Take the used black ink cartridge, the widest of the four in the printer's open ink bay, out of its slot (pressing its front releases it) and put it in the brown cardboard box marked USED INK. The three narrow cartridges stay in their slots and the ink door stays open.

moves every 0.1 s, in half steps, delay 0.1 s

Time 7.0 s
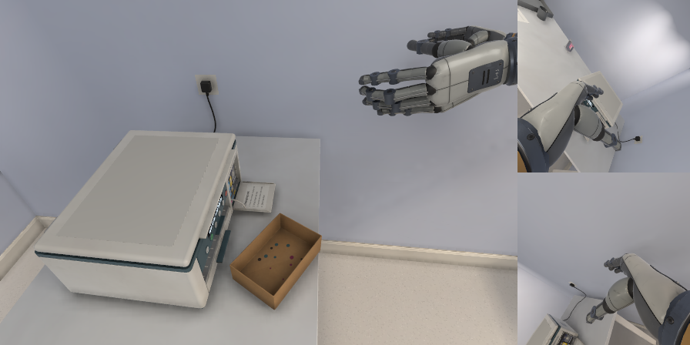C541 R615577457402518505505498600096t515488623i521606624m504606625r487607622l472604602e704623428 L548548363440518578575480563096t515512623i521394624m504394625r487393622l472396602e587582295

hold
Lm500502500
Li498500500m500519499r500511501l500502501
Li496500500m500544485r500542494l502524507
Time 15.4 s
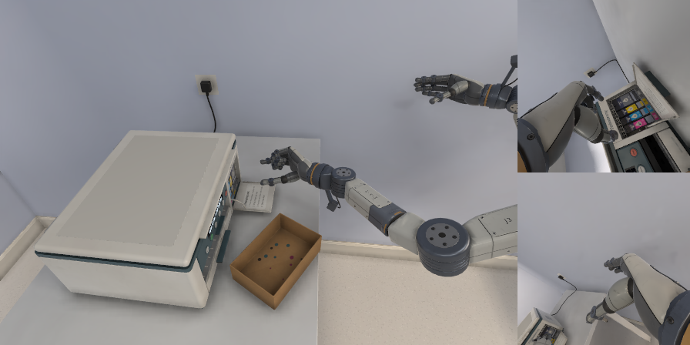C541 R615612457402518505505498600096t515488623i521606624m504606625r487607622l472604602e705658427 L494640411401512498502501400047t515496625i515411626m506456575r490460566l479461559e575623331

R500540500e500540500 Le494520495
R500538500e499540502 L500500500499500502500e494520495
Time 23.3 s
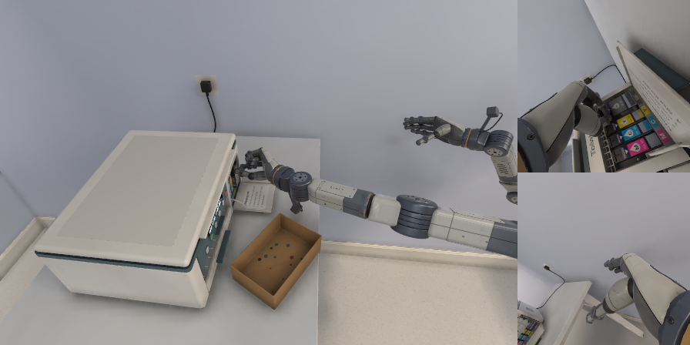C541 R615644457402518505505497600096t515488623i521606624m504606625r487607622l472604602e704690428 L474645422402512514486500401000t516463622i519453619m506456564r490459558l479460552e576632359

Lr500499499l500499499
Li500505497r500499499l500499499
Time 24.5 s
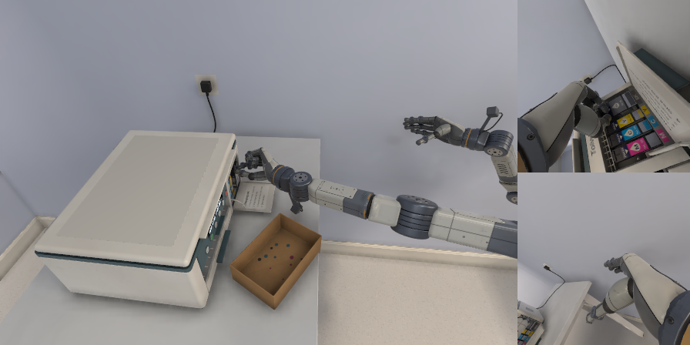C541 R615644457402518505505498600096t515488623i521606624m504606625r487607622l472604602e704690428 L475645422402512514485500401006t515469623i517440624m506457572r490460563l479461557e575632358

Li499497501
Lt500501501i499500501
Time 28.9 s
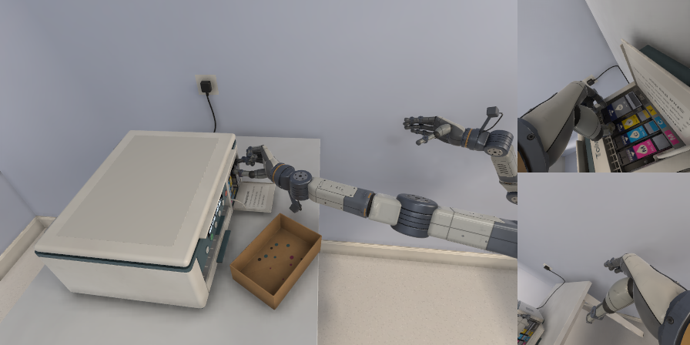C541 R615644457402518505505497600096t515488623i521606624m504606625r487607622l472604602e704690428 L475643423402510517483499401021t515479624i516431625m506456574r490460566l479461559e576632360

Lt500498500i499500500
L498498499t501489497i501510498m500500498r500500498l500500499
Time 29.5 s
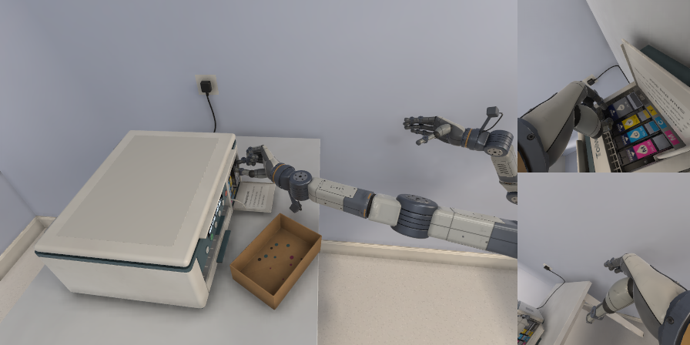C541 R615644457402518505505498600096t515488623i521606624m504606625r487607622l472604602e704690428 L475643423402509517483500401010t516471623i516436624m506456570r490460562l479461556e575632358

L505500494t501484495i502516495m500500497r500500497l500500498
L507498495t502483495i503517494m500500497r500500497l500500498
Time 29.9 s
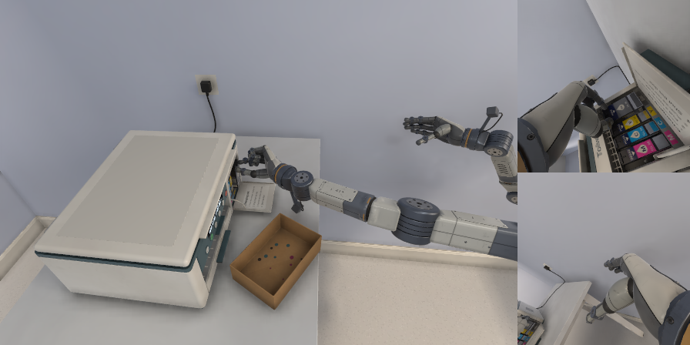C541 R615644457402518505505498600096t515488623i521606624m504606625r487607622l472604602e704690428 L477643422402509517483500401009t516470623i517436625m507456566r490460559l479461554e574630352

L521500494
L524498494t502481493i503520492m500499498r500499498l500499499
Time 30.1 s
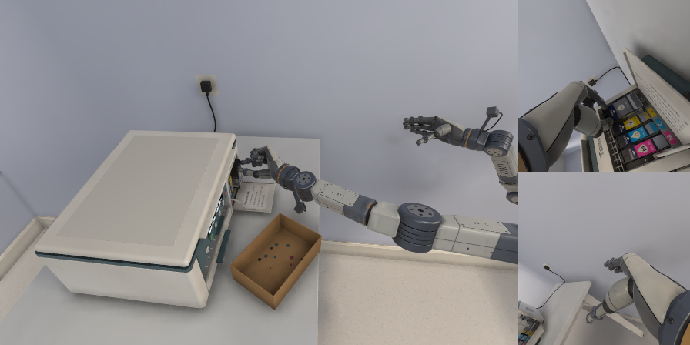C541 R615644457402518505505498600096t515488623i521606624m504606625r487607622l472604602e704690428 L479643422402510517483500401009t515470624i516435625m507456565r490459558l479460553e573630348

L518496495
hold
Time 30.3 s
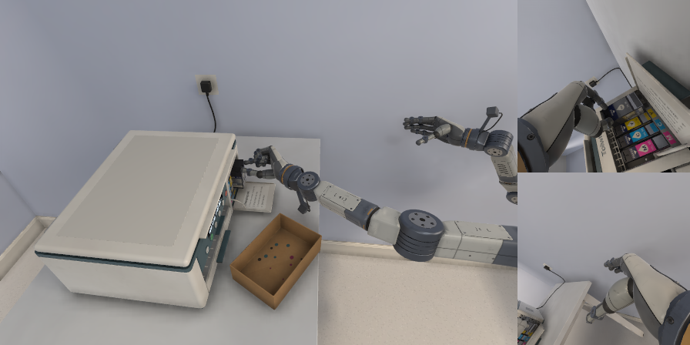C541 R615644457402518505505498600096t515488623i521606624m504606625r487607622l472604602e704690428 L481643421402510517483500401010t517470624i518436625m507455564r490459557l479459552e572631344

Li501520492m500500499r499499499l500499499
L498500499
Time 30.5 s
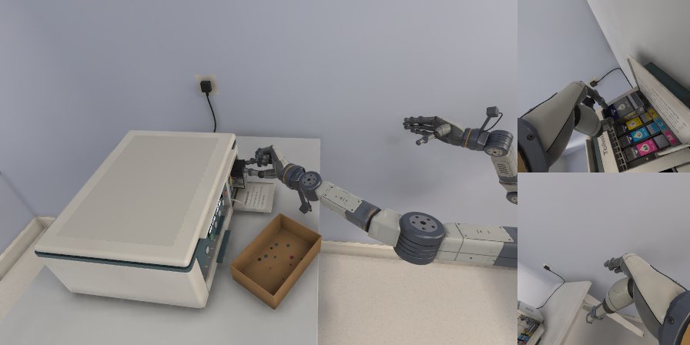C541 R615644457402518505505498600096t515488623i521606624m504606625r487607622l472604602e704690428 L482643421402509517483500401010t517470624i517436625m507455563r490458557l478459552e572631344

hold
Lr500499499
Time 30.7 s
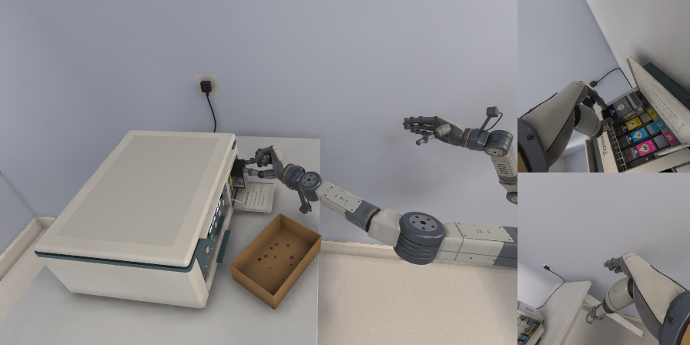C541 R615644457402518505505498600096t515488623i521606624m504606625r487607622l472604602e704690428 L482643421402510517483499401010t516470624i516435625m507455563r490458556l478458551e572631344

Lt501485495i502516494m500500501r500499501l500500501
Lt500498499i501503499m500501506r500501504l501501504
Lt500511501i500490501m500499508r500502508l501502506
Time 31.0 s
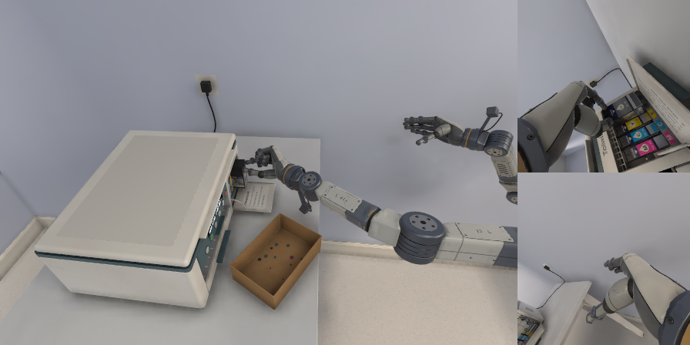C541 R615644457402518505505498600096t515488623i521606624m504606625r487607622l472604602e704690428 L482643421402510517483499401010t516470623i516435625m507456565r490458558l478459553e572631344

Lt499514501i499487501m500501509r500501505l501503505
Lt499514501i499486501r500500502l500501504
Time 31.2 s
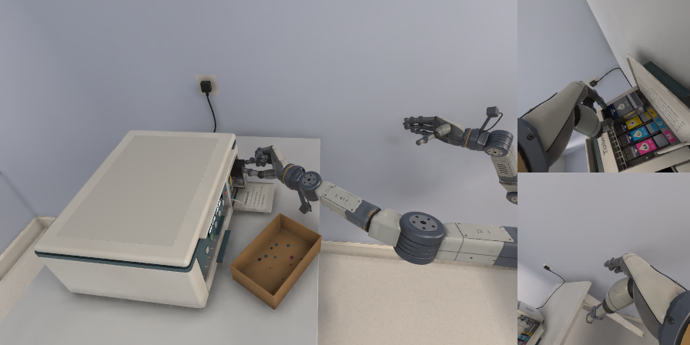C541 R615644457402518505505498600096t515488623i521606624m504606625r487607622l472604602e704690428 L481643421402510516484500401022t515479624i516427625m507456571r490459563l479461557e572631344

Lt500506500i500494500r500500502
Li500499500
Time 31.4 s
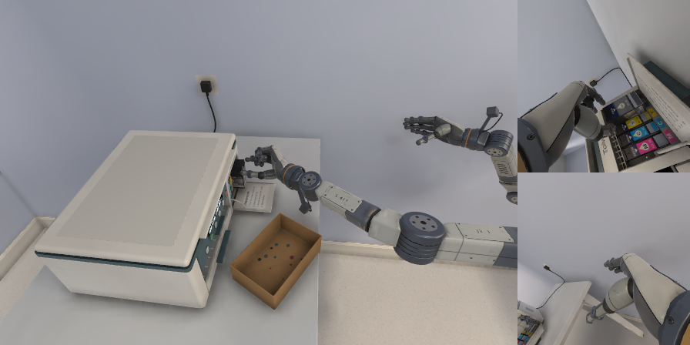C541 R615644457402518505505498600096t515488623i521606624m504606625r487607622l472604602e704690428 L481643421402510516484500401031t515484624i515421626m507457574r490459563l478461559e572631344

Lr500500502
L498512506500500494500r500500502l501500501
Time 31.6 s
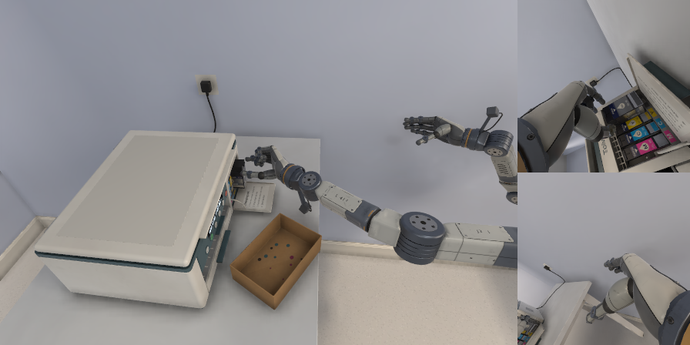C541 R615644457402518505505498600096t515488623i521606624m504606625r487607622l472604602e704690428 L481643421402510516484500401030t515485624i515422626m507457574r490459565l478461559e572631344

L489512506498498487500
L477512501498496485500
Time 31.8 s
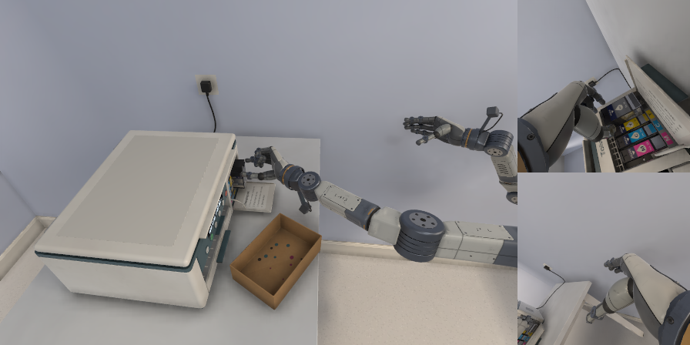C541 R615644457402518505505498600096t515488623i521606624m504606625r487607622l472604602e704690428 L480645422402514516484500401030t515485624i515422626m507457574r490459566l479461560e573628347

L473506495499494486500
L480496501498496490500
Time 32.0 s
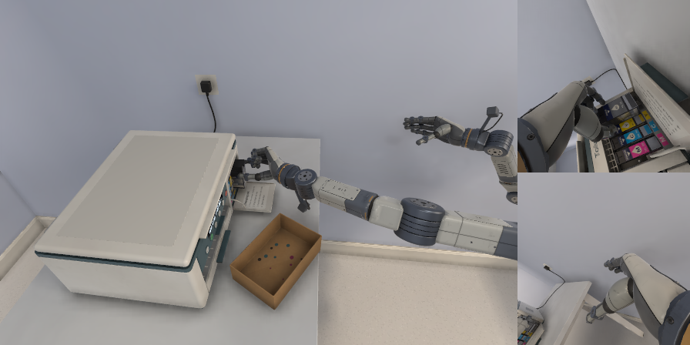C541 R615644457402518505505498600096t515488623i521606624m504606625r487607622l472604602e704690428 L477646421403519514486500401030t515485624i515422626m507457574r490459566l479461560e575626354

L493488505
hold
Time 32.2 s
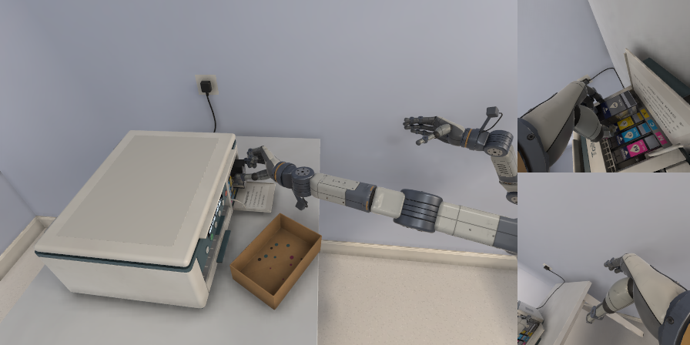C541 R615644457402518505505498600096t515488623i521606624m504606625r487607622l472604602e704690428 L477644422403521514486500401030t515485624i515422626m507457574r490459566l479461560e576625358

hold
hold
Lt500495500i500505500
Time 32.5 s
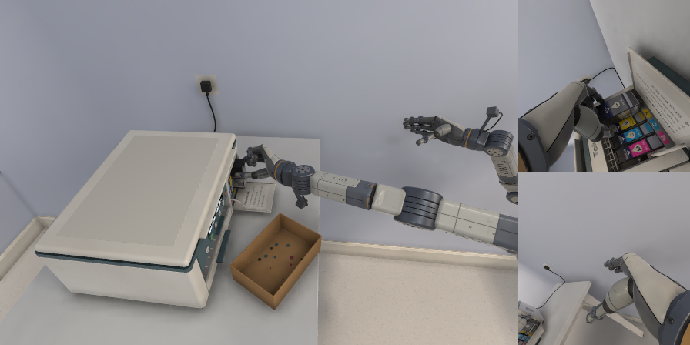C541 R615644457402518505505498600096t515488623i521606624m504606625r487607622l472604602e704690428 L477644422403521513486500401030t515485624i515422626m507457574r490459566l479461560e576625358

hold
Lt500495500i500506500
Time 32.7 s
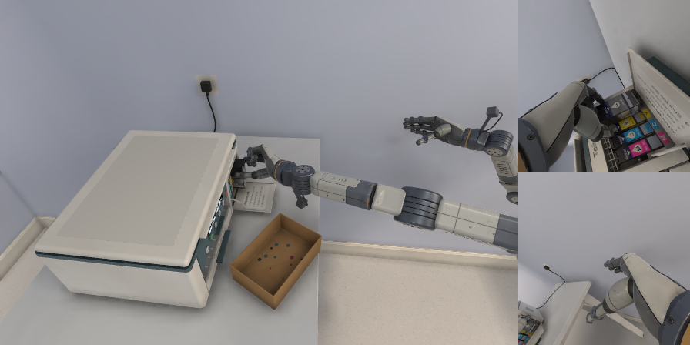C541 R615644457402518505505498600096t515488623i521606624m504606625r487607622l472604602e704690428 L477644422403521513486500401025t515481624i515426626m507457574r490459566l479461560e576625358

Lt500496500i500506500
Lt500496500i500501500
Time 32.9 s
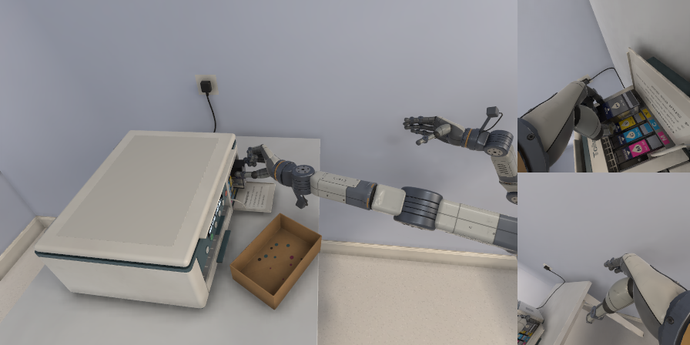C541 R615644457402518505505498600096t515488623i521606624m504606625r487607622l472604602e704690428 L477644422403521513486500401022t515479624i515428626m507457574r490459566l479461560e576625358

Lt500496500
Lt500501500i500503499
Lt501489497i502516496m500500499r500500499l500500499
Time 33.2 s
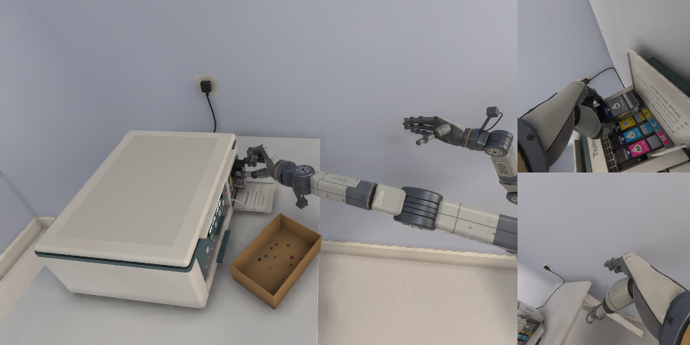C541 R615644457402518505505498600096t515488623i521606624m504606625r487607622l472604602e704690428 L477644422403521513486500401019t516477624i515429625m507457573r490459566l479461560e576625358

Lt502475493i504529491m500500497r500500497l500500497
Lt503464486i506538484
L504502495m500500497r500500497l501500497
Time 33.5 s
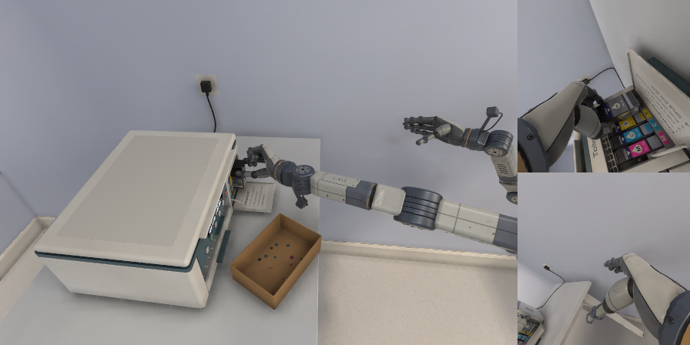C541 R615644457402518505505498600096t515488623i521606624m504606625r487607622l472604602e704690428 L477644422403521513486500401017t516476624i515430625m507457571r490459563l479461557e576626358

L518502495m500500497r500500497l501499497
L536500492m500500497
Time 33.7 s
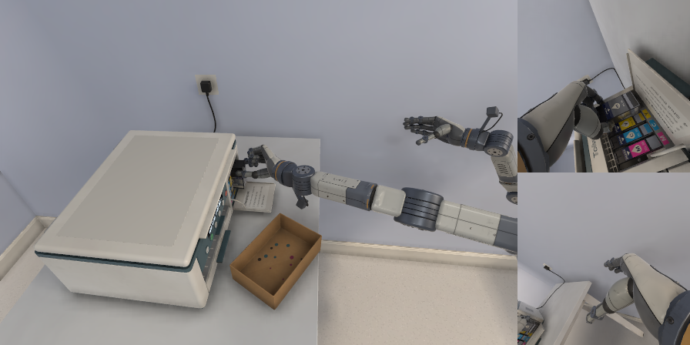C541 R615644457402518505505498600096t515488623i521606624m504606625r487607622l472604602e704690428 L478645422403521513486500401017t515475624i515430625m507457569r490459562l479460556e575624354

L556498491m500500497r500500497l500500498
L566494492m500500497l500500498
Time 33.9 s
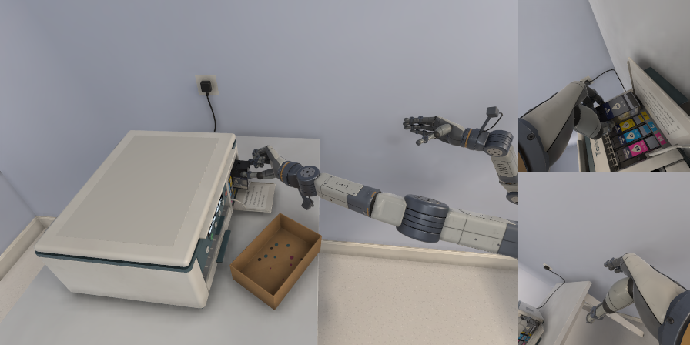C541 R615644457402518505505498600096t515488623i521606624m504606625r487607622l472604602e704690428 L484645421403521513487500401017t515475624i515430625m507457567r490459560l479460554e573623344

L570492493m500500497r500499497l500500498
L563488486500500500500
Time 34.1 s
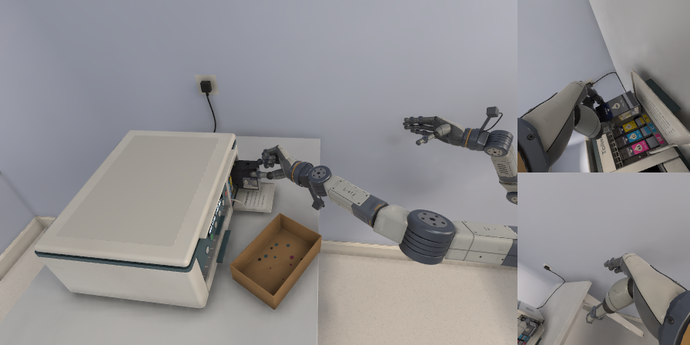C541 R615644457402518505505498600096t515488623i521606624m504606625r487607622l472604602e704690428 L491645420403521513487500401017t516475624i515430625m507457565r490459559l479460553e572625336

L549476471500494500500m500499498r500499498l500499498
L535466451500488500500
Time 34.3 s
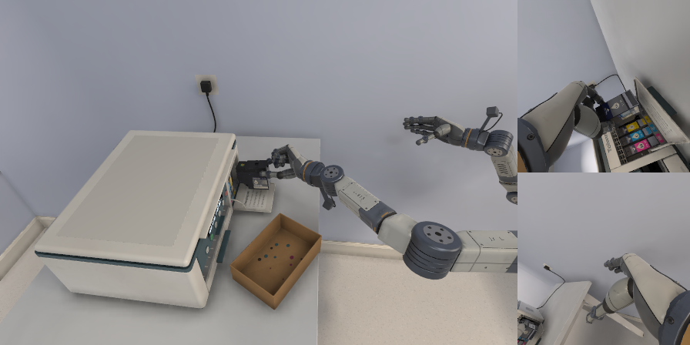C541 R615644457402518505505498600096t515488623i521606624m504606625r487607622l472604602e704690428 L497642417403521511489500401017t516475624i515430625m507456564r490459557l479460552e573625330

L527462433500484500500
L520462417500482500500m500499499r499499499l500499499
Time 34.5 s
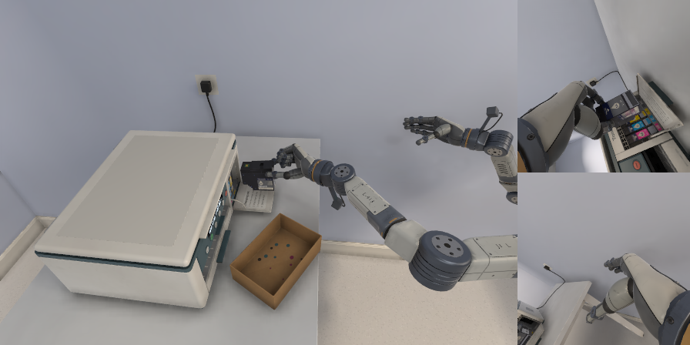C541 R615644457402518505505498600096t515488623i521606624m504606625r487607622l472604602e704690428 L500638409402520505495500400018t516475624i515430625m507456564r490458557l478459551e574625323

L518466410500484500500
L515470404500486500500
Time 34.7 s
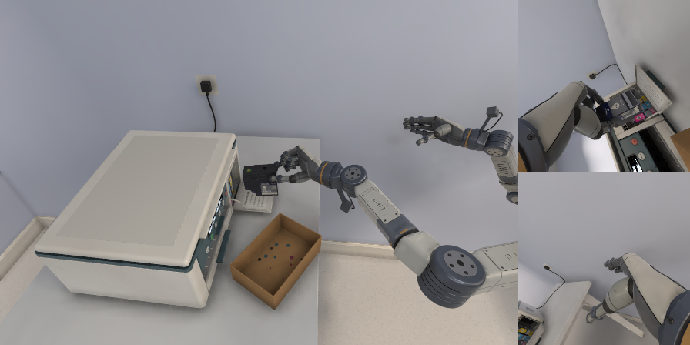C541 R615644457402518505505498600096t515488623i521606624m504606625r487607622l472604602e704690428 L502634399402520499501500400018t516475624i515430625m507455563r490458556l478458551e576626315

L514474403500486500500
L514478403500484500500
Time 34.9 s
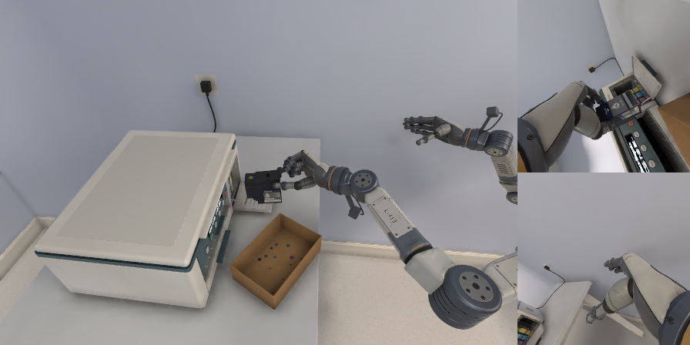C541 R615644457402518505505498600096t515488623i521606624m504606625r487607622l472604602e704690428 L504632388402520494506500400018t516475624i515430625m507455563r490458556l478458551e578629307

L514482403500486500500
L512488404500486500500
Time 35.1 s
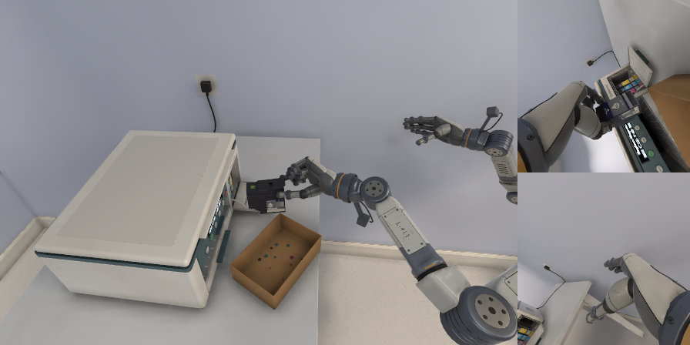C541 R615644457402518505505498600096t515488623i521606624m504606625r487607622l472604602e704690428 L505630378403520489511500401018t516475624i515430625m507455563r490458556l478458551e582633300

L513494413500488500500
L512496423500488500500e530542465
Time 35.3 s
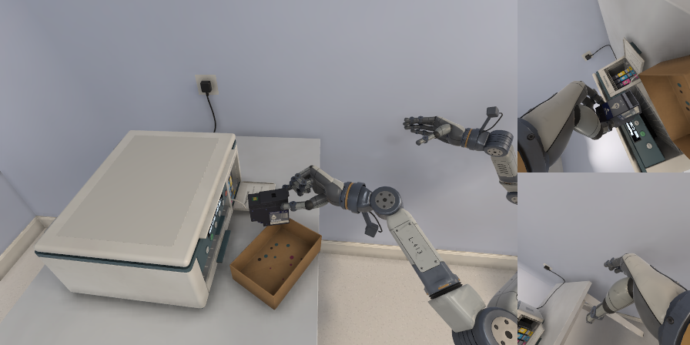C541 R615644457402518505505498600096t515488623i521606624m504606625r487607622l472604602e704690428 L507629368403520485515500401018t516475624i515430625m507455563r490458556l478458551e586637295

L511500436501490498500e524538476
L508502454501492498500
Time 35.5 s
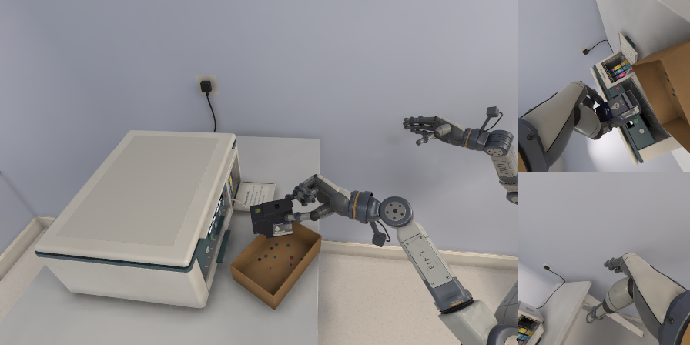C541 R615644457402518505505498600096t515488623i521606624m504606625r487607622l472604602e704690428 L509629360404521481519501402018t516475624i515430625m507455563r490458556l478458551e588642292

L504502477
hold
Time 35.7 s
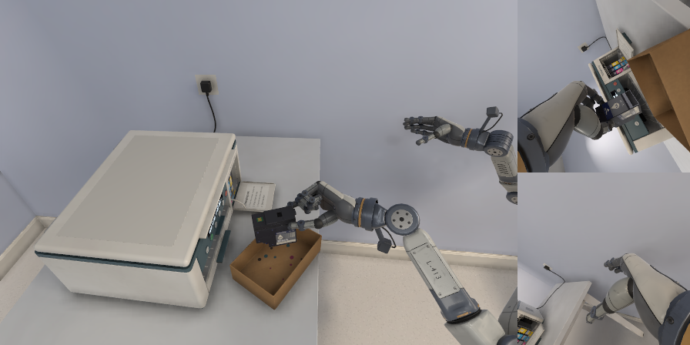C541 R615644457402518505505498600096t515488623i521606624m504606625r487607622l472604602e704690428 L509629357404521480521501402018t516475624i515430625m507455563r490458556l478458551e590643291

hold
hold
L500526500
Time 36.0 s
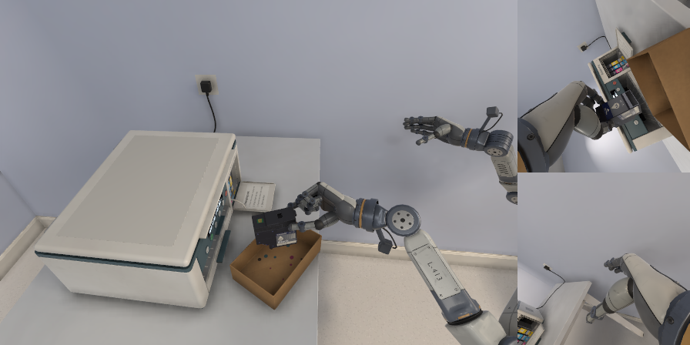C541 R615644457402518505505498600096t515488623i521606624m504606625r487607622l472604602e704690428 L509629357404521480521501402018t516475624i515430625m507455563r490458556l478458551e590643291

L501552498
L500564497
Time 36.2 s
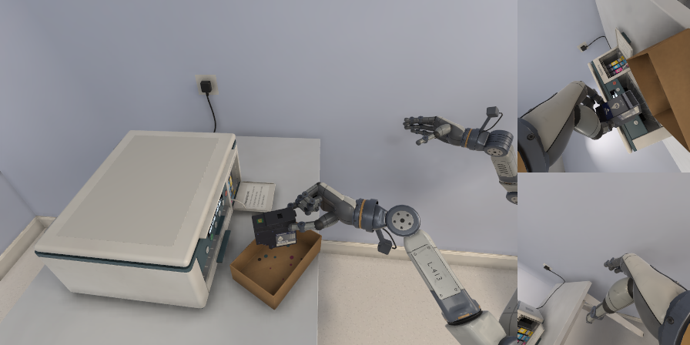C541 R615644457402518505505498600096t515488623i521606624m504606625r487607622l472604602e704690428 L509633357404521480521500402018t516475624i515430625m507455563r490458556l478458551e591644289

L498560499
L500554500
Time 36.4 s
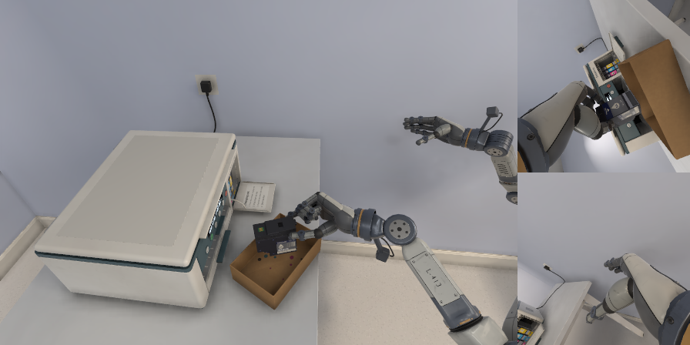C541 R615644457402518505505498600096t515488623i521606624m504606625r487607622l472604602e704690428 L509640357404521479521500402018t516475624i515430625m507455563r490458556l478458551e593646288

L503550500
L501542498e508516497
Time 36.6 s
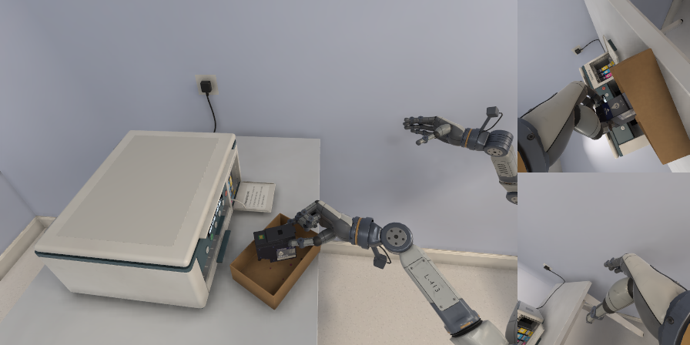C541 R615644457402518505505498600096t515488623i521606624m504606625r487607622l472604602e704690428 L509646357404521480521500402018t516475624i515430625m507455563r490458556l478458551e594646287

L500536500
L498526499
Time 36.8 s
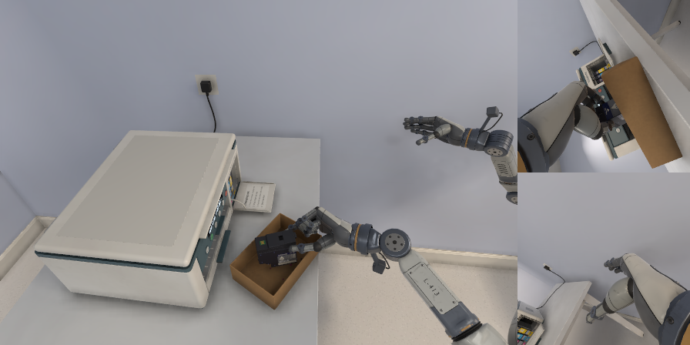C541 R615644457402518505505498600096t515488623i521606624m504606625r487607622l472604602e704690428 L509650357404521480521500402018t516475624i515430625m507455563r490458556l478458551e594648287

L500518500
L500508500
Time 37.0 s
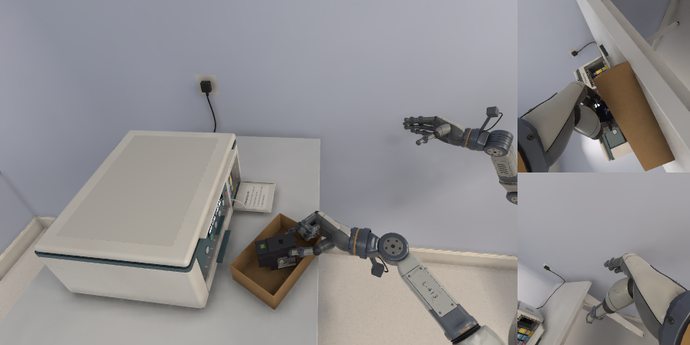C541 R615644457402518505505498600096t515488623i521606624m504606625r487607622l472604602e704690428 L509653357404521480521500402018t516475624i515430625m507455563r490458556l478458551e595649287

Lt504465486r500499500
hold
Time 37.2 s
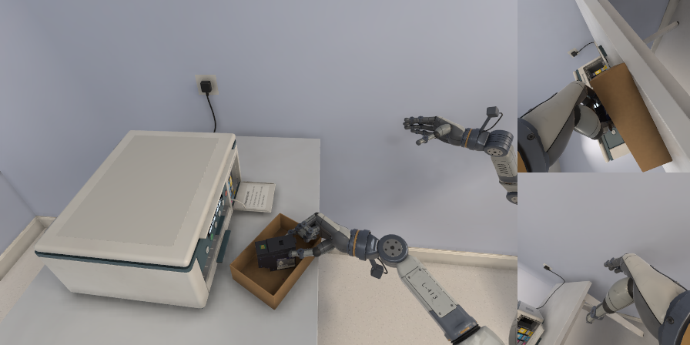C541 R615644457402518505505498600096t515488623i521606624m504606625r487607622l472604602e704690428 L509653357404521480521500402018t515475624i515430625m507455563r490457556l478458551e595649287

hold
Lt502481495i503520495
Lt499500500i500501500r500501500
Lt500502500i500498500
Lt500504500i500496500
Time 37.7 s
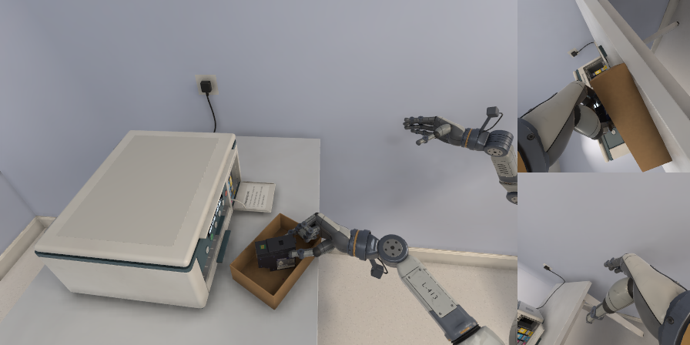C541 R615644457402518505505498600096t515488623i521606624m504606625r487607622l472604602e704690428 L509653357404521480521500402021t515478624i515428625m507455563r490458556l478458551e595649287

Lt500511500i500490500m500501503r500501502l500501501
Lt500513500i500488500m500501507l501502505
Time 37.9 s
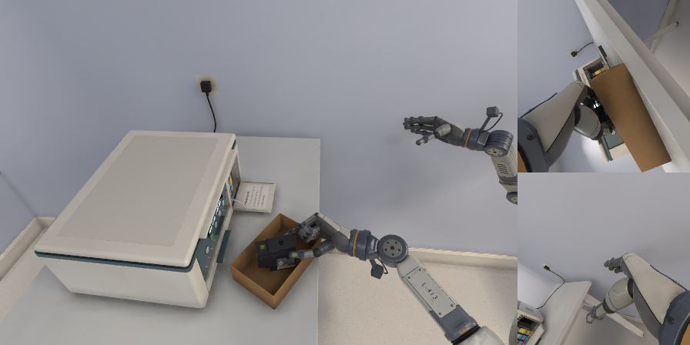C541 R615644457402518505505498600096t515488623i521606624m504606625r487607622l472604602e704690428 L509653357404521480521500402027t515481624i515424626m507455564r490458556l478458551e595649287

Lt500508500i500494500m500502507r500501506l500501504
Lt500502500m500500506r500501504l501502504
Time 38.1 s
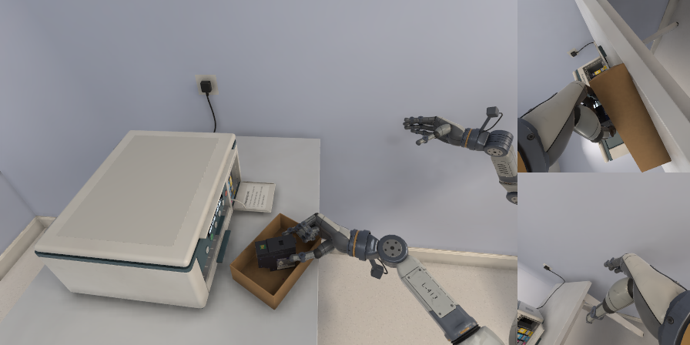C541 R615644457402518505505498600096t515488623i521606624m504606625r487607622l472604602e704690428 L509653357404521480521500402038t515489624i515417625m507456569r490459559l478460554e595649287

Lm500500504l501501504
Lm500500503r500500502l501501504
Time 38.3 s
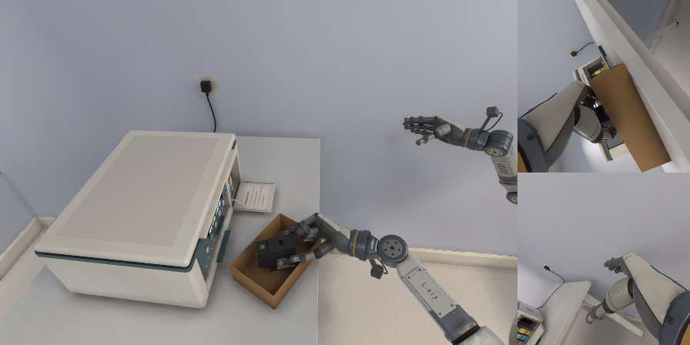C541 R615644457402518505505498600096t515488623i521606624m504606625r487607622l472604602e704690428 L509653357404521480521500402037t515489624i515418626m507456572r490460562l479461556e595649287

L504492501r500500502
L511478502r500500502
